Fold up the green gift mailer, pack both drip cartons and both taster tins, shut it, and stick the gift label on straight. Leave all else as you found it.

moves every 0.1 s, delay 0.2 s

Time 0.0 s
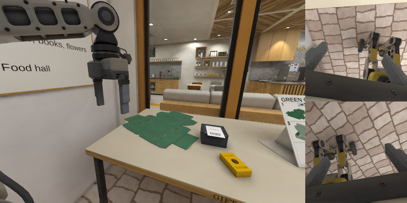C514 R601540228500600500579500438110e594498158 L472526327500600500579500439110e415490286 E538514

hold
E491501
E468505
E436511
E402517
E376521
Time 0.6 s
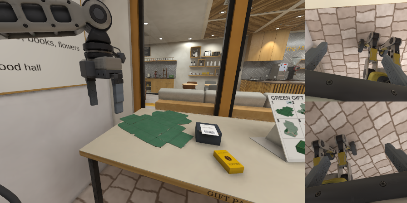C515 R601539235500600500583500444110e598497164 L465526325500600500583500444110e411489280 E534514

E360523
E359524
E371522
E395518
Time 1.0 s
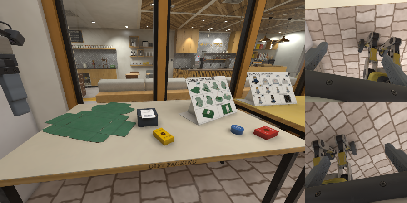C520 R583537283500600500600500493110e616495220 L420523293500600500600500493110e396487228 E505520

E430511
hold
hold
hold
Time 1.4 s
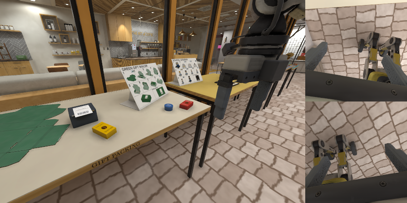C524 R551535312500600500594500535110e608493269 L399522253500600500594500535110e405485183 E480524

hold
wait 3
R500498500 L500498500
R500492500e500492500 L500492500e500492500
R500485500e500484500 L500485500e500484500
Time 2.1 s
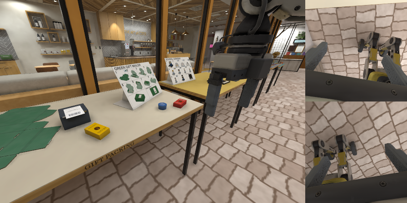C525 R549535313500600500593500538110e606493272 L399521250500600500592500538110e406485180 E478524

R500479500e500479500 L500479500e500479500
R500474500e499477499 L500474500e501478501
R500474500e499477499 L500474500e501477501
R500478500e500478500 L500478500e500478500
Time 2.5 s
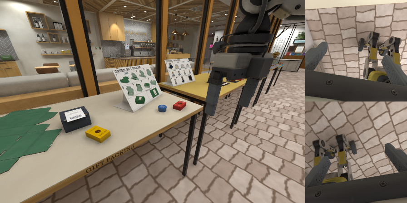C525 R549535313500600500593500538110e606493272 L399521249500600500592500538110e406485180 E478524

R500479500e500479500 L500479500e500479500
R500480500e500480500 L500480500e500480500
R500481500e500480500 L500481500e500480500
R500480500e500480500 L500480500e500480500
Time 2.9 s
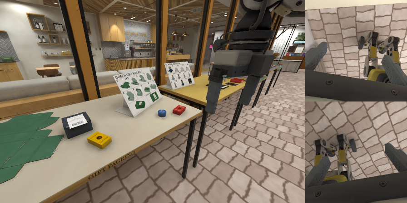C525 R549534313500600500593500538110e606493271 L399520249500600500592500538110e407485180 E478524

R500480500e500480500 L500480500e500480500
R500481500e501481501 L500481500e499480500
R500486500e502482501 L500486500e498481499
R500493500e502488501 L500492500e498488499
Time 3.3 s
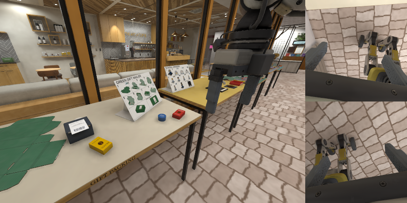C525 R549533313500600500593500538110e606493271 L399520249500600500592500538110e407485180 E478524

L500498500
hold
R500499500
hold
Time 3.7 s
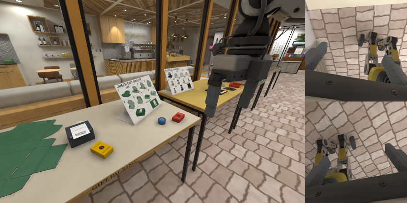C524 R549536313500600500593500538110e606494272 L399522249500600500592500538110e406486180 E478524

hold
L499500500
L497501498501498499500
L494504495502496498500
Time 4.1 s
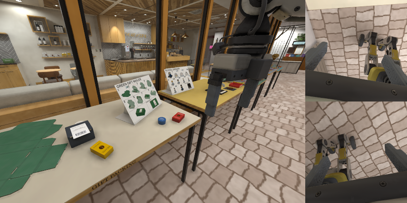C525 R549535313500600500593500538110e606493272 L399522249500600500592500538110e406485180 E478524

L491507492502494497500
L488511490503493496500
L485515489503491495500
L485520489504490494500
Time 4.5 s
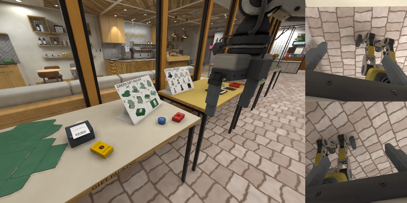C525 R549535313500600500593500538110e606493272 L396524247503600503590496544110e404488177 E478524

L486524490504489492500e484532484
L488529492504489491500e481537487
L490534496503490490500e480540490
L495537502502492489500e479542496
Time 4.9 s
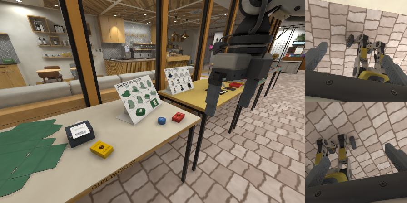C525 R549535313500600500593500538110e606493272 L389533242513599511581484557110e399499170 E478524

L502539508501494489500e479543502
L508540515501496490500e479545508
L515539521500499490500e478545517
L522537526499501492500e479541524
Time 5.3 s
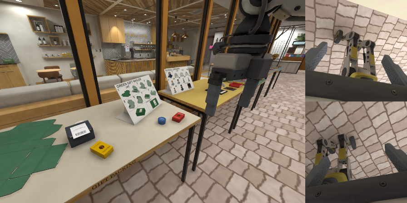C525 R549535313500600500593500538110e606493272 L389549244527595516570469565110e390517168 E478524

L528533530498504494500e480536532
L533527532498506497500e482531539
Re499499500 L537523533497507499500e485525544
L539518531497508502500e488517547
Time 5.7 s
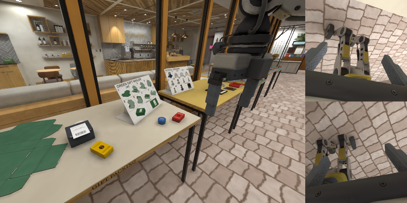C525 R549535313500600500593500538110e606493272 L399565256538592513568463563110e381534178 E478524

L542514530498510505500e491507551
L540512525498510507500e495500549
L535509520499509509500e498494545
Re499502499 L531508516499508511500e501489543
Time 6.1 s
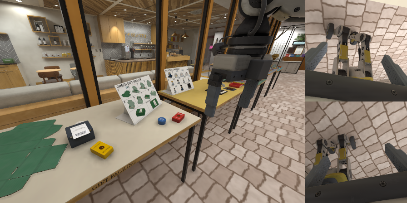C525 R548536313500600500593500538110e606494272 L415573269535594505577468555110e376543198 E478524

L527506513499507512500e503486538
L523505509500507511500e506484534
L518504507501506511500e506482527
L513504506501505511500e507483524
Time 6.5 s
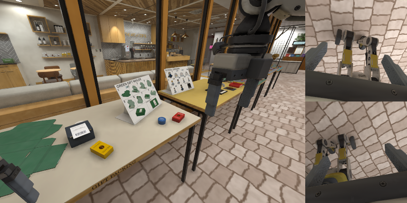C525 R549535313500600500593500538110e606493272 L428576276519598499587483546110e376538217 E478524

L509502504501504509500e507485519
L507502502501503507500e506488514
L504501502501501505500e505491510
L502501501500501503500e503495506
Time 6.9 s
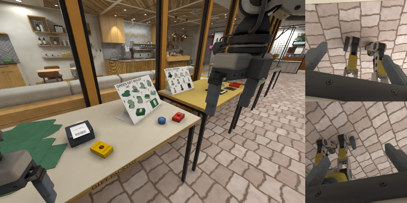C525 R549535313500600500593500538110e606493271 L433577278504600500592496539110e379531228 E478524

Le501498502
L500500500500500500500
hold
hold
hold
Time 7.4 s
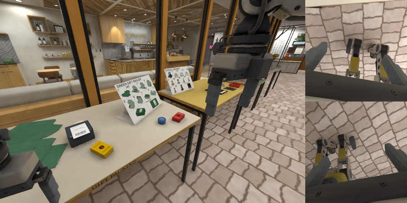C525 R549535313500600500593500538110e606493272 L434577278500600500592500538110e380528231 E478524

hold
R498501499499502502500
R495502499499505505500
R491503499498508508500
R488503498497510511500e506506497
R485502497496513514500e507507496
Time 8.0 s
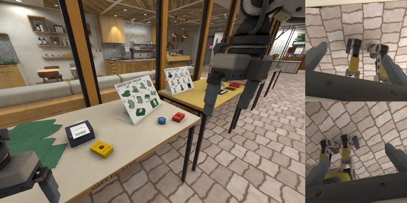C525 R547536313495600499594505533110e607494272 L434577278500600500592500538110e380528231 E478524

R481500497494517517500e509509496
R478499498491520520500e510512497
R475496499489522522500e511514496
R473492499486524524500e511516496
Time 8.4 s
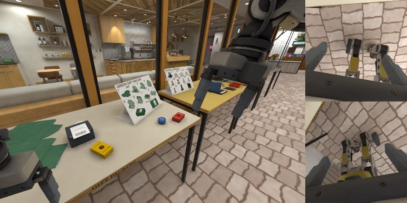C525 R540537312472596495595528511110e610497270 L434577278500600500592500538110e380528231 E478524

R472487501482526526500e512517497
R472481504478528528500e512519498
R473476507473530530500e512521498
R475472511468530531500e511523499
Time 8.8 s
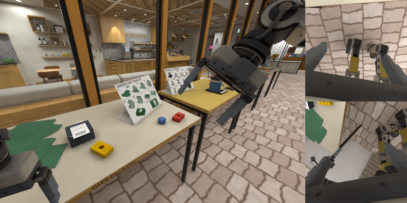C525 R528532312437577491575557467110e614503269 L434577278500600500592500538110e380528231 E478524

R479468516463529532500
R485466522458528533500
R491465527453526534500e508527505
R496469533448523534500e507529508
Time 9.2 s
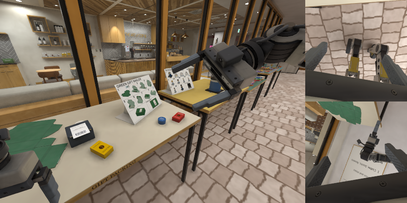C525 R518519317407537497522549415110e619512269 L434577278500600500592500538110e380528231 E478524

R501475538443520534500e504527510
R505484542440517535500e502527511
R506495545438515535500e501526512
R506508546436512534500e498526516
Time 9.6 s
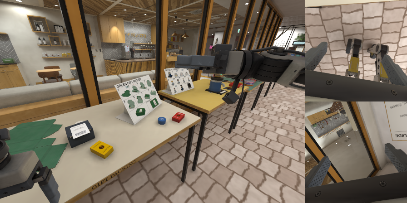C525 R517507332402493519484471406110e622524272 L434577278500600500592500538110e380528231 E478524

R504520544434510533500e497524517
R499531540434509532500
R493541534434508530500
R486550525434507527500e488518524 Le501500500
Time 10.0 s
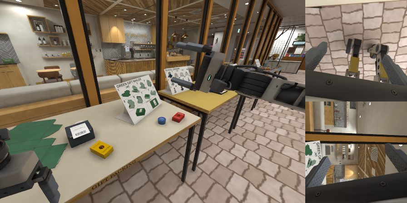C525 R519512351416481551506403475110e621534278 L434577278500600500592500538110e380528231 E478524

R480555513436507523500e486514526
R475556501439508519500e484509527
R472557489441508513500e482508527
R472553479445508507500e479503528
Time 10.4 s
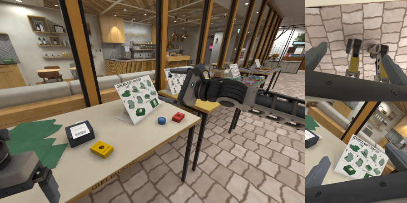C525 R512534360425510565543432560110e616542288 L434577278500600500592500538110e380529231 E478524

R475551470449509502500e477499527
R480546464454510496500e479495525
R487541459459510492500e479492522
R494535458463510488500e478489521
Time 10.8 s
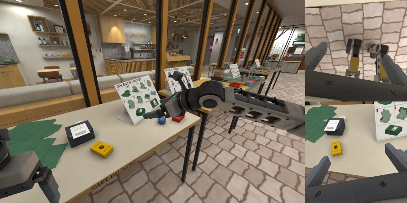C525 R501557349431552550557497582110e607544299 L434577278500600500592500538110e380528231 E478524

R500530458468510485500e478488519
R506524460473511482500e479487517 Le500498499
R512519463478511481500e480487514
R515514467482510481500e483485511
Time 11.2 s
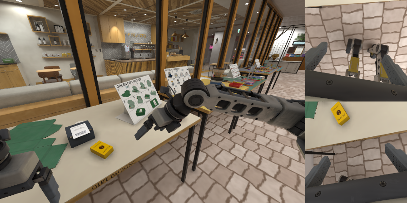C525 R499572331450583524571524566110e598540308 L434578278500600500592500538110e380529231 E478524

R517510472486509482500e483486509
R518506477489508482500e487486507
R517504481492507484500e487488506
R515501485495506486500e489490505
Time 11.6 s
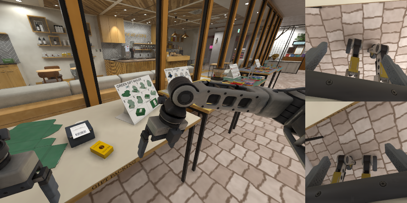C525 R506577318477597507586516549110e590534313 L434577278500600500592500538110e380528231 E478524

R513500488496505489500e492491503
R509500492497504492500
R506500496498502495500
R503500498499501497500
